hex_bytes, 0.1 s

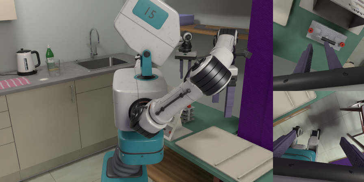R 310 415 964, 0 100 0, 5 0 -100, 128. L 299 522 1702, 0 100 0, -93 0 37, 34. Base. Camera 821, -1 34 94, 100 2 0

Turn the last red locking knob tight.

done
